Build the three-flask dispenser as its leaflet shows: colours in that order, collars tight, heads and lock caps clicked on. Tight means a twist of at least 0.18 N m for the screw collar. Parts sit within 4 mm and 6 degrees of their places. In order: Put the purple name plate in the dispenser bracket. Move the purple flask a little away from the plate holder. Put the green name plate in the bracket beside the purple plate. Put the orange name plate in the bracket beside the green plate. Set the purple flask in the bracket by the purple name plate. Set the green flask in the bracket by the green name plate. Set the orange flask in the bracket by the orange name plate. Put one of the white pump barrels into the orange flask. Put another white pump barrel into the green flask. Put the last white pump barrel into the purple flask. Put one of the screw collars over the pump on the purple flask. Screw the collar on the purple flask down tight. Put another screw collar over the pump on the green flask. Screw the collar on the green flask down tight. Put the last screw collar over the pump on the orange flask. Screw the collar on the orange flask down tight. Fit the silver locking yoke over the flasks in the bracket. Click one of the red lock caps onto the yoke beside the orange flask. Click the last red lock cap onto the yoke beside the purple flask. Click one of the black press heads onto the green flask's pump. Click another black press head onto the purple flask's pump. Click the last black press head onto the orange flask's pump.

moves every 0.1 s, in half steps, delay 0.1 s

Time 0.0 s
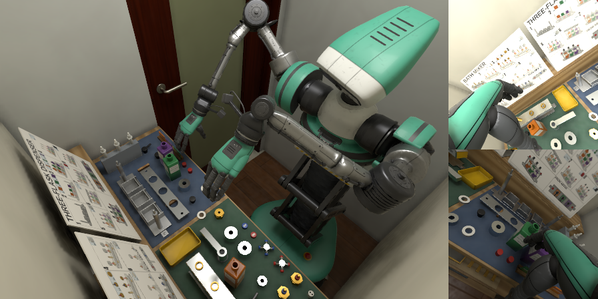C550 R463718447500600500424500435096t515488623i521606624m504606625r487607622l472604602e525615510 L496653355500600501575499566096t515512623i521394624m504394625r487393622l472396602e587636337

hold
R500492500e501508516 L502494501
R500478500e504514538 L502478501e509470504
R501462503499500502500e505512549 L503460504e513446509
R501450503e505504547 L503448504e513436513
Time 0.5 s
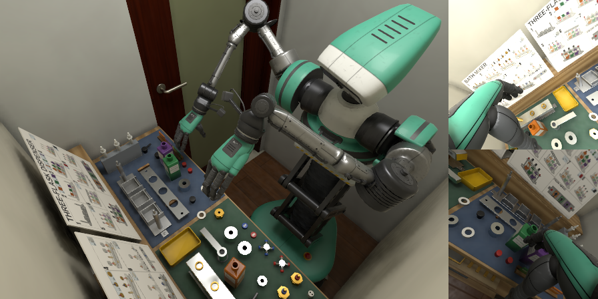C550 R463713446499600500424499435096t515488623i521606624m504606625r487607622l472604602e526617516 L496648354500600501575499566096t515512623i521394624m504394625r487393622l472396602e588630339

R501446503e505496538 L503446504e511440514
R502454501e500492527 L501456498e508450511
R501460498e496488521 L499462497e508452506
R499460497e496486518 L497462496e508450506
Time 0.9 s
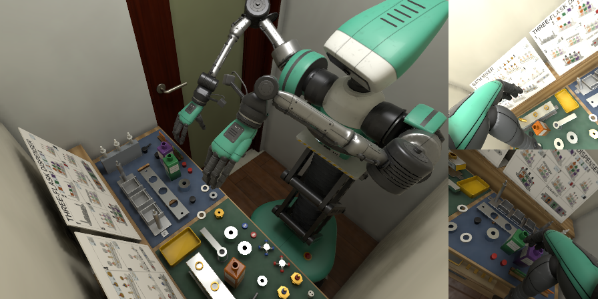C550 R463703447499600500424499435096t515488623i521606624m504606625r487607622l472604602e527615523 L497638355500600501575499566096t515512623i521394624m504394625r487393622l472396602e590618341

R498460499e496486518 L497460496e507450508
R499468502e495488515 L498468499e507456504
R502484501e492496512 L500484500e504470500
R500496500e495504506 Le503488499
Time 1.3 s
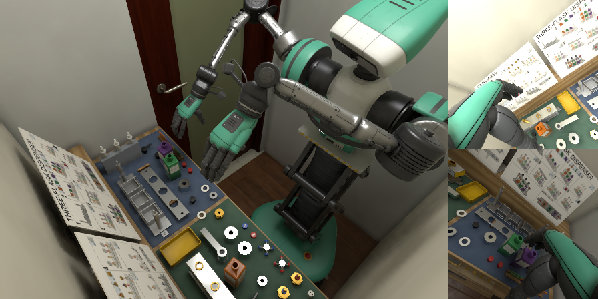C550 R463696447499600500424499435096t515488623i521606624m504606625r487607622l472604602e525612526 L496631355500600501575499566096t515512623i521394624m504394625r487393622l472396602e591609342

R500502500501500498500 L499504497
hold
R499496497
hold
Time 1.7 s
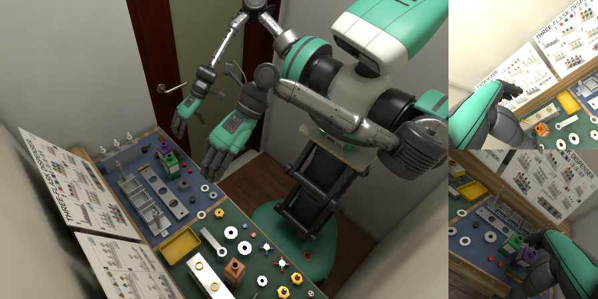C550 R463697446500600500424500435096t515488623i521606624m504606625r487607622l472604602e525613526 L496632354500600501575499566096t515512623i521394624m504394625r487393622l472396602e591609342

hold
L501502503
L500510504503502499500
L499520506505502498500
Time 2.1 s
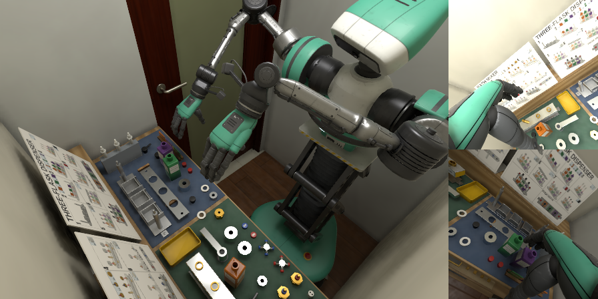C550 R463697447500600500424500435096t515488623i521606624m504606625r487607622l472604602e525613526 L496632355500600502576499566096t515512623i521394624m504394625r487393622l472396602e591610342

L499528511508502497500e492522494
L499534515509502496500e490530493
L498540517511504496500e488534492
L499544520513504497500e493542487
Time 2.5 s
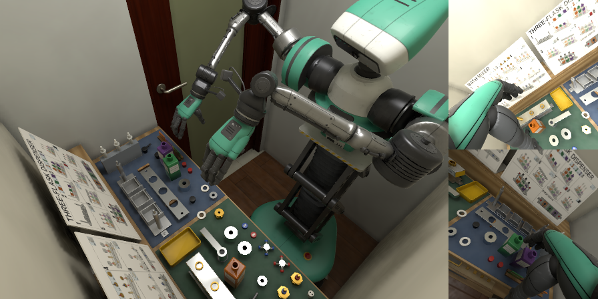C550 R463696446500600500424500435096t515488623i521606624m504606625r487607622l472604602e525613526 L496640358503600508577493564096t515512623i521394624m504394625r487393622l472396602e590615340

L502552523515504496500e491552487
L504556524518504495500e490554488
L505562527519504494500e495560488
L508562529521504495500e496564489
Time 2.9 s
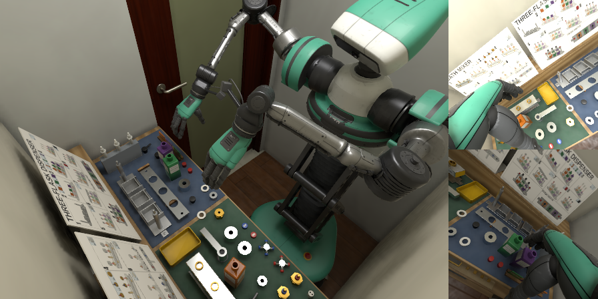C550 R463696446500600500424500435096t515488623i521606624m504606625r487607622l472604602e525613526 L497654365507597522578481559096t515512623i521394624m504394625r487393622l472396602e588627337

L511562532522502495500e501570489
L513568531525502495500e499578493
L514566529527500495500e504582496
L517566529527498495500e506588501
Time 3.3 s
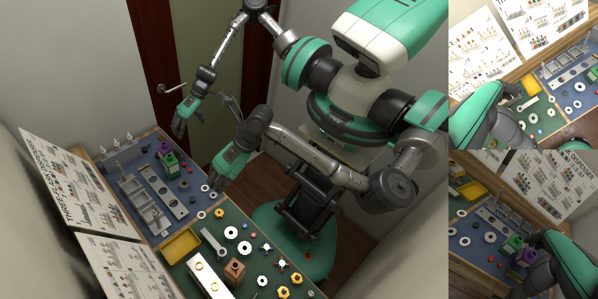C550 R463697447500600500424500435096t515488623i521606624m504606625r487607622l472604602e525613526 L499666371511592537578469555096t515512623i521394624m504394625r487393622l472396602e588643336

L522564527529496496500e515590501
L525566526530494495500e519594507
L528564521531492495500e525596512
L531564518531490495500e531596518
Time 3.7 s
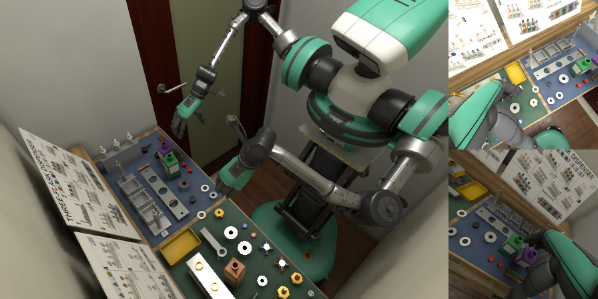C550 R463696446500600500424500435096t515488623i521606624m504606625r487607622l472604602e525613526 L505682378511580559574453549096t515512623i521394624m504394625r487393622l472396602e592664337

L536564513530488493500e538596523
L538566510530484493500e544594529
L540568504530480493500e551592532
L547568499529478492500e559588538
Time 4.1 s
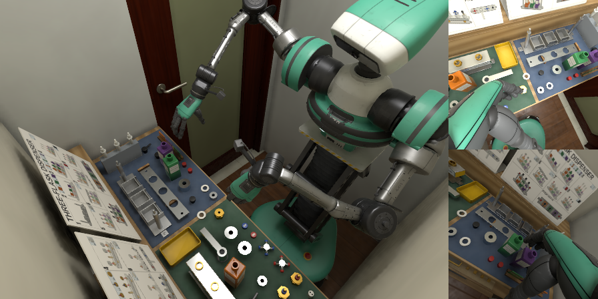C550 R463697446500600500424500435096t515488623i521606624m504606625r487607622l472604602e525613526 L512694380507566575566441546096t515512623i521394624m504394625r487393622l472396602e602684343

L552570495528476489500e564582546
L556572490527474487500e569574550
L564576487523472485500e576568554
L572580486521472484500e581562556
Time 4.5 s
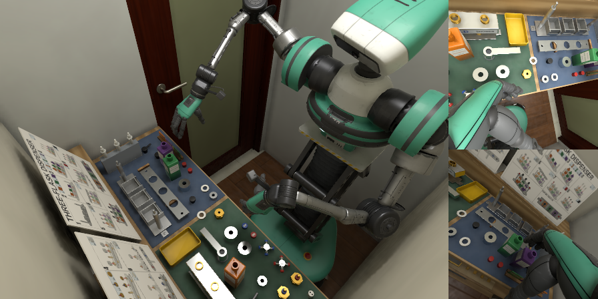C550 R463697446500600500424500435096t515488623i521606624m504606625r487607622l472604602e525613526 L526711378495549587548425545096t515512623i521394624m504394625r487393622l472396602e617701353

L577580485520470483500e584552560
L584580484517470479500e587542563
L592580486516468477500e589532564
L599578489512468475500e590522565
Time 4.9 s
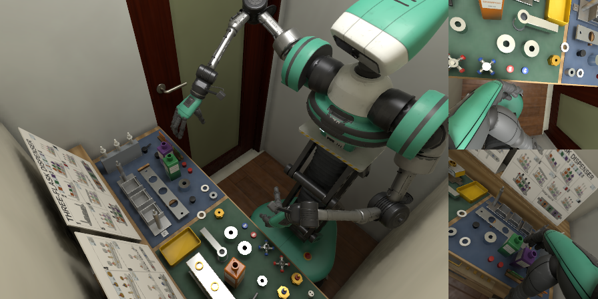C550 R463696446500600500424500435096t515488623i521606624m504606625r487607622l472604602e525613526 L542726375482540590529415544096t515512623i521394624m504394625r487393622l472396602e636710366

L606576490511470474500e589512564
L610570490507472472500e588502562
L615566493505472471500e586494561
L617560498504474470500e582488559
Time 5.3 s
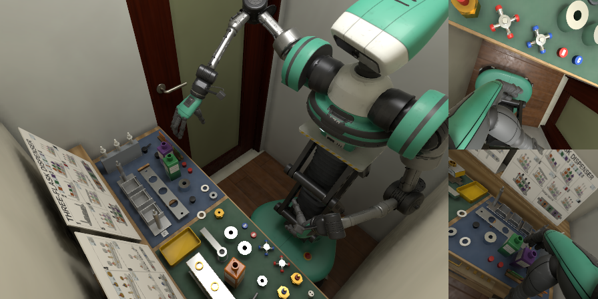C550 R463696446500600500424500435096t515488623i521606624m504606625r487607622l472604602e525613526 L566741372470540587501409542096t515512623i521394624m504394625r487393622l472396602e656711380

L619554503504478470500e577480556
L618544510502480470500e574474553
L615536515502482470500e569468550
L610532521501486471500e562464546
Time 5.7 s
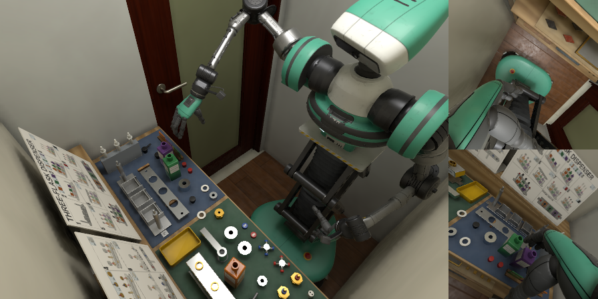C550 R463697446500600500424500435096t515488623i521606624m504606625r487607622l472604602e525613526 L591752374465546582474411539096t515512623i521394624m504394625r487393622l472396602e672706392

L603524527500490473500e557462542
L597518530502492474500e551460537
L589512531501494476500e546460534
L581506529502496479500e541460529
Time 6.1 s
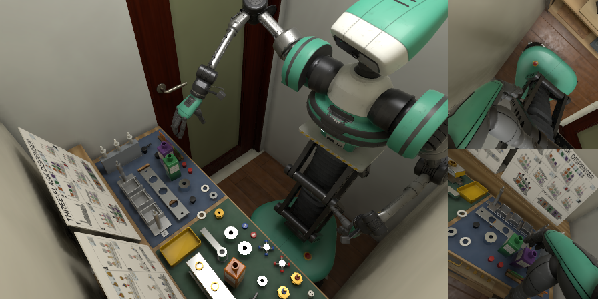C550 R463696446500600500424500435096t515488623i521606624m504606625r487607622l472604602e525613526 L613756380469552580455418536096t515512623i521394624m504394625r487393622l472396602e684697401

L572504529502498479500e535464524
L564500528503498481500e530464521
L556498526502498483500e526466520
L549498522503500486500e523470516
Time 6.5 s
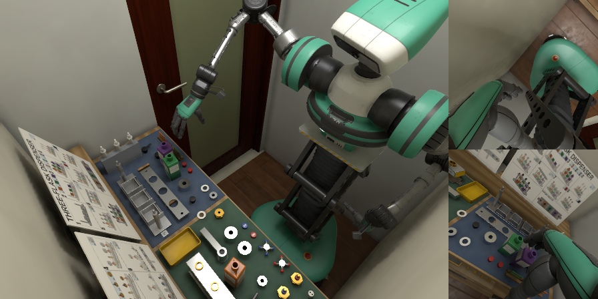C550 R463696446500600500424500435096t515488623i521606624m504606625r487607622l472604602e525613526 L627756385475555580444425534096t515512623i521394624m504394625r487393622l472396602e691689406

L542498519501500489500e515476514
L533496514500500491500
L526496511502500492500
L518496509
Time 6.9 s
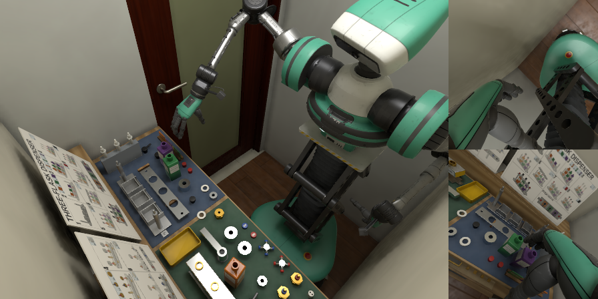C550 R463697447500600500424500435096t515488623i521606624m504606625r487607622l472604602e525613526 L635756389479556580438429534096t515512623i521394624m504394625r487393622l472396602e694684408

L509498504501500498500
hold
hold
hold
B503497501
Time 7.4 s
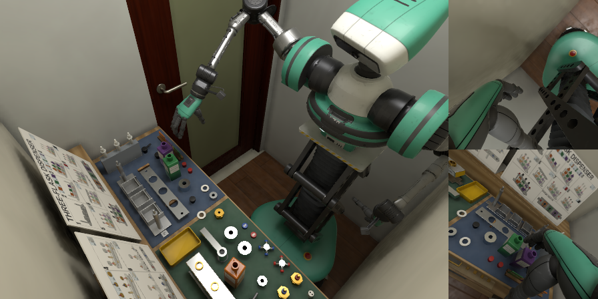C550 R463696446500600500424500435096t515488623i521606624m504606625r487607622l472604602e525613526 L636755389479556580438429533096t515512623i521394624m504394625r487393622l472396602e695683408

B512489503
B523478506
B532469509
B538464511
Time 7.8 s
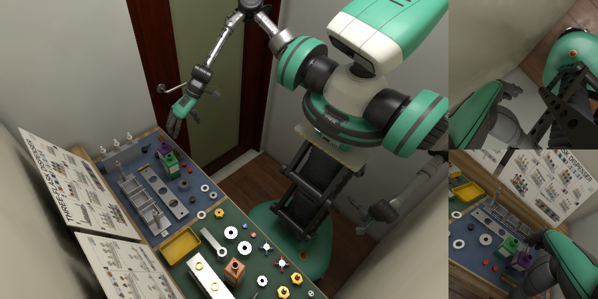C550 R453695445499600500425499433096t515488623i521606624m504606625r487607622l472604602e512613525 L627756390478556580438429532096t515512623i521394624m504394625r487393622l472396602e684683410

B540462511
B538463510
L505500498500500500500 B532469509
B523478506
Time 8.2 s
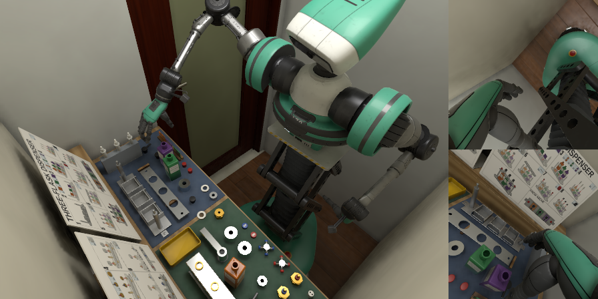C550 R425697440500600500428500431096t515488623i521606624m504606625r487607622l472604602e487613523 L602755392476556579435430530096t515512623i521394624m504394625r487393622l472396602e662683414

B512489503
hold
hold
hold
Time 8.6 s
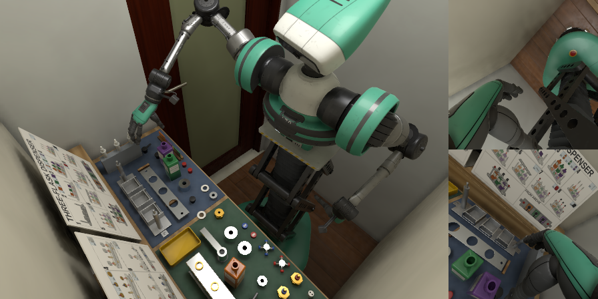C550 R424697440500600500428500431096t515488623i521606624m504606625r487607622l472604602e482613523 L600755392475556579436430530096t515512623i521394624m504394625r487393622l472396602e658683414

hold
hold
hold
hold
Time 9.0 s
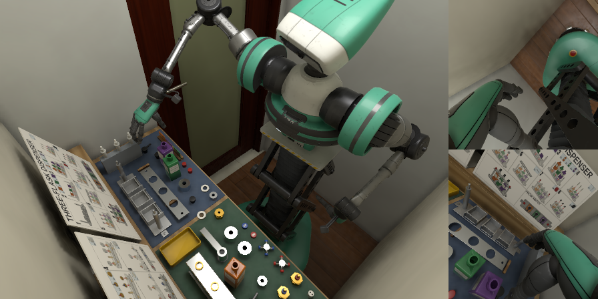C550 R424697440500600500428500431096t515488623i521606624m504606625r487607622l472604602e482613523 L600755392475556579436430530096t515512623i521394624m504394625r487393622l472396602e658683414

hold
hold
E494509
E480528
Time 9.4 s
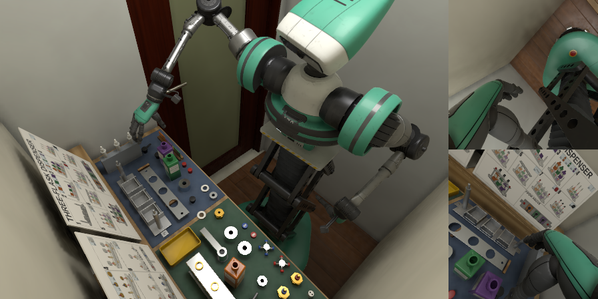C550 R424696440500600500428500431096t515488623i521606624m504606625r487607622l472604602e482613523 L601755392475556579436429530096t515512623i521394624m504394625r487393622l472396602e658683414

E466547
E464550
E474535
hold
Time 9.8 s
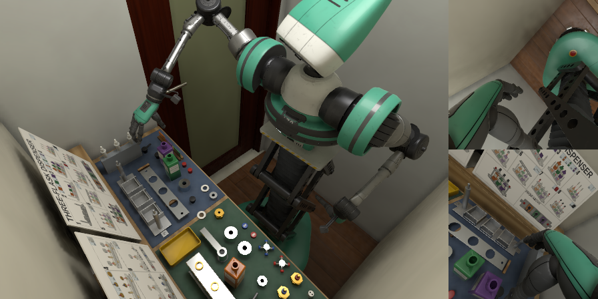C550 R424696440500600500428500431096t515488623i521606624m504606625r487607622l472604602e482613523 L600755392475556579436429530096t515512623i521394624m504394625r487393622l472396602e658683414

hold
hold
hold
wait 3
R502500494500498500500
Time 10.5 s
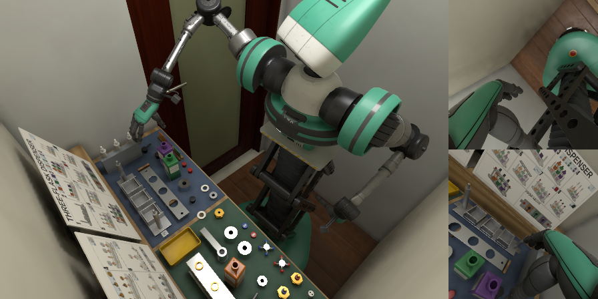C550 R424696440500600500428500431096t515488623i521606624m504606625r487607622l472604602e482613523 L600755392475556579436429530096t515512623i521394624m504394625r487393622l472396602e658683414

R507502481502494501500
R515502465502488501500
R523500451502484501500
R529500440502482501500e470540489
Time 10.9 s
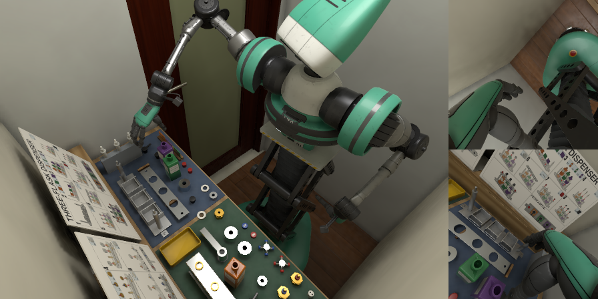C550 R427697433499600501433501425096t515488623i521606624m504606625r487607622l472604602e479618522 L600755392475556579436429530096t515512623i521394624m504394625r487393622l472396602e658683414

R531496435502480501500e465552485
R532490433499478502500e467564485
R530482437499480504500e471578487
R527478444496484505500e478586490
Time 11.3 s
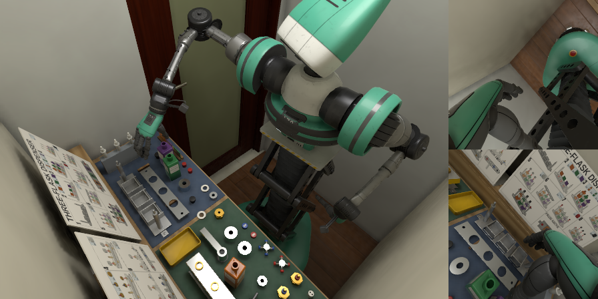C550 R434694418497600502446500416096t515488623i521606624m504606625r487607622l472604602e472632519 L600755392475556579436429530096t515512623i521394624m504394625r487393622l472396602e658683414

R517470460494490504500e486588491 Le498502499
R507468477494496504500e498594495
R494468500494504504500e510596497
R484470520495510502500e520596499
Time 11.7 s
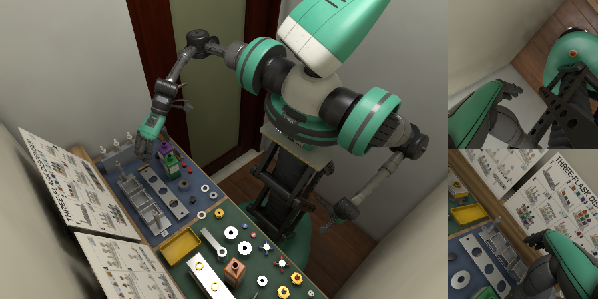C550 R435688414494600497447495415096t515488623i521606624m504606625r487607622l472604602e471652517 L600755392475556579436429530096t515512623i521394624m504394625r487393622l472396602e658683414

R476478542496516500500e531588503
R471486560498520499500e539582504
R470494574501524498500e543572505
R472500579504524495500e542560507
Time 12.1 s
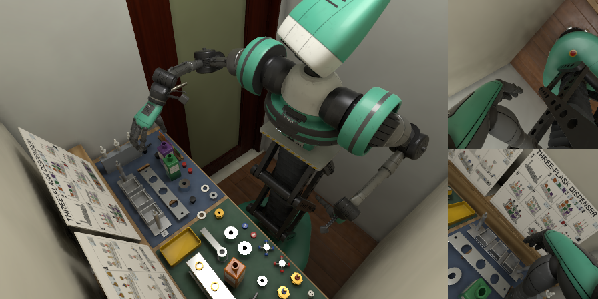C550 R429686428495600496434494425096t515488623i521606624m504606625r487607622l472604602e479670518 L600755392475556579436429530096t515512623i521394624m504394625r487393622l472396602e658683414

R479508580505524493500e540548507
R484508571504520495500e538536508
R491508559504516495500e530526505
R495506541503512497500
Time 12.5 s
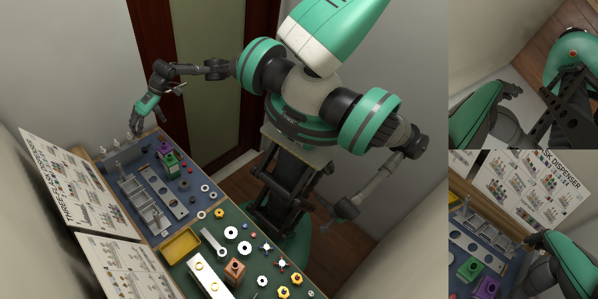C550 R426688443500600499424499435096t515488623i521606624m504606625r487607622l472604602e487679519 L600755392475556579436429530096t515512623i521394624m504394625r487393622l472396602e658683414

R498504523503506499500
hold
hold
hold
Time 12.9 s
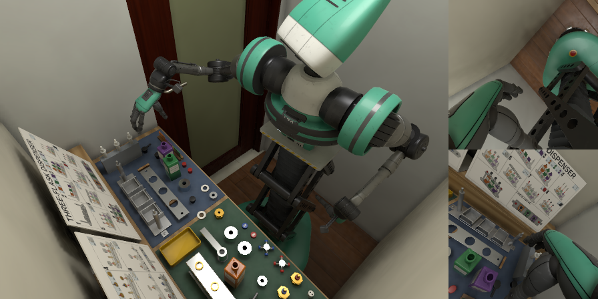C550 R426688445500600500423500436096t515488623i521606624m504606625r487607622l472604602e489680520 L600755392475556579436429530096t515512623i521394624m504394625r487393622l472396602e658683414

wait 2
Rr500497501
Ri501500500m501500500r500476499l501488505
Ri502500500m502500500r501442481l505457504
Rr502440455l507437481
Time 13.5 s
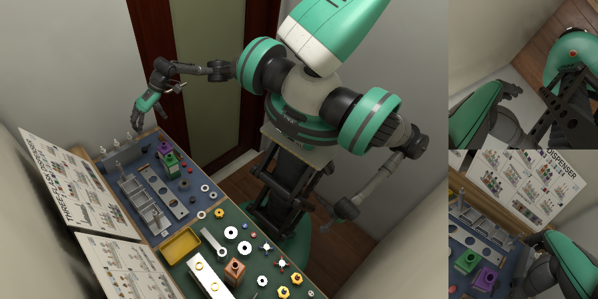C550 R426688445500600500423500436096t515488623i522605624m505606625r487578620l473588608e489680520 L600755392475556579436429530096t515512623i521394624m504394625r487393622l472396602e658683414

Ri502500500r502462451l505450456
Rr501489467l503477458
Rr501499488
Rl500501491
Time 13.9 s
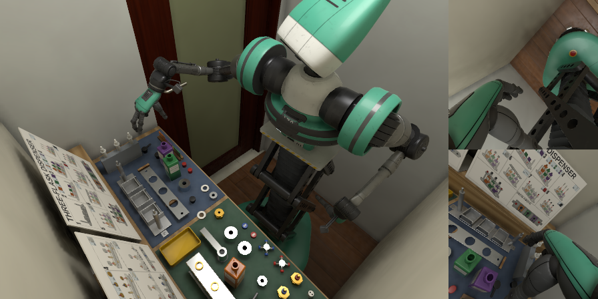C550 R426688445500600500423500436096t515488623i524605624m506606625r489540572l478538566e489680520 L600755392475556579436429530096t515512623i521394624m504394625r487393622l472396602e658683414

R500506504t500503501i500493501m500496500r500500495l500501495
R503526516t500509501i500488501m500491500
R506548530t500511501i500486500m500488500
R507570543500502500500t500512500i500488500m500488500r500500499
